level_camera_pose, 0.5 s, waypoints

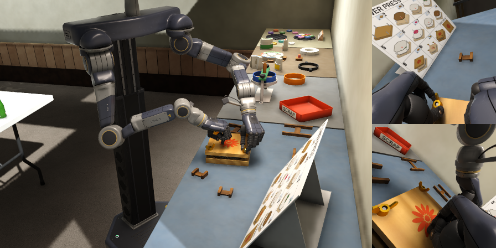R 122 738 1340, 26 96 1, 96 -26 5, 0, tips 21 44 80, 18 42 122, 6 44 75, -10 40 66, -22 38 60. L 203 736 1272, -21 97 -12, -36 3 93, 3, tips 19 -34 124, 16 -59 125, 6 -44 71, -10 -40 62, -21 -40 56. Base. Camera 1658, -2 44 90, 100 5 0
R530685585526596501596474505000t500500500i500500500m500500500r500500500l500500500 L551684568479597488464503593003t500500500i500500500m500500500r500500500l500500500 B500500500

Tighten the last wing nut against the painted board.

R530688585524597501597476505000i501493496 L551684568477597494490504599000t497474489i505527488m500500495r500499496l500499497
